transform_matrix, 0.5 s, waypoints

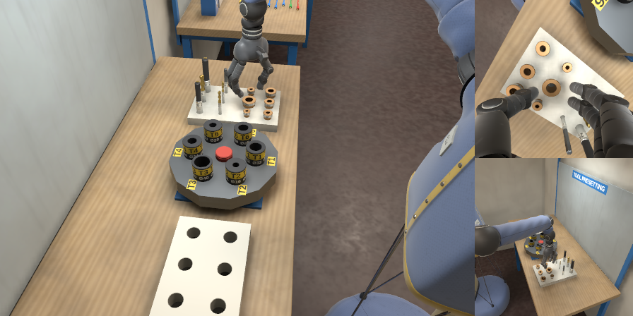R 687 -378 110, 1 2 -100, 70 71 3, 56, tips 0 -40 177, 15 38 178, -15 38 178. Base. Camera 360 629 805, 25 -67 -70, -94 -34 0
matrix: -0.709 0.705 0.015 0.687 0.705 0.709 0.021 -0.378 0.005 0.025 -1.000 0.110; gripper: 0.056; thumb: 0.000 -0.040 0.177; index: 0.015 0.038 0.178; middle: -0.015 0.038 0.178
base: 0.000 0.000 0.000

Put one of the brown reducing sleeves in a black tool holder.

matrix: -0.708 0.706 0.018 0.687 0.706 0.708 0.018 -0.390 0.001 0.025 -1.000 0.086; index: 0.015 0.038 0.177
base: 0.000 0.000 -0.001
